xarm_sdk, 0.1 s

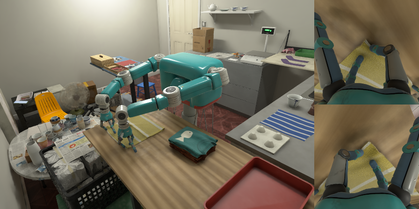R 599 -177 14, 0 0 -100, -100 0 0, 23, tips 0 -18 123, 96 0 108, 0 18 123, -93 0 111. L 603 68 15, 2 0 -100, 100 1 2, 24, tips 0 18 123, 95 0 110, 0 -19 123, -92 0 112. Base. Camera 1005 943 760, -53 -71 -46, -78 62 -7
right.set_servo_cartesian([599.0, -177.0, 14.3, 179.8, -0.1, -89.9])
right.set_gripper_position(154)
right.move_thumb(0.0, -18.0, 122.9)
right.move_index(96.4, 0.0, 108.3)
right.move_middle(0.0, 18.3, 122.6)
right.move_ring(-93.0, 0.0, 111.4)
left.set_servo_cartesian([602.5, 68.1, 15.4, 178.9, -0.3, 90.3])
left.set_gripper_position(159)
left.move_thumb(0.0, 17.9, 123.1)
left.move_index(95.1, 0.0, 109.7)
left.move_middle(0.0, -19.1, 123.4)
left.move_ring(-92.2, 0.0, 112.0)
base.move(0.0, 0.0, 0.0)

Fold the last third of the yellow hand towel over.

right.set_servo_cartesian([595.4, -177.8, 8.7, 179.6, -0.2, -89.9])
right.set_gripper_position(107)
right.move_thumb(0.0, -14.8, 123.0)
right.move_index(95.8, 0.0, 107.9)
right.move_middle(0.0, 15.2, 122.8)
right.move_ring(-96.1, 0.0, 108.4)
left.set_servo_cartesian([600.0, 67.9, 12.9, 178.9, -0.3, 90.3])
left.set_gripper_position(99)
left.move_thumb(0.0, 12.9, 123.1)
left.move_index(96.0, 0.0, 108.8)
left.move_middle(0.0, -14.1, 123.3)
left.move_ring(-95.7, 0.0, 108.6)
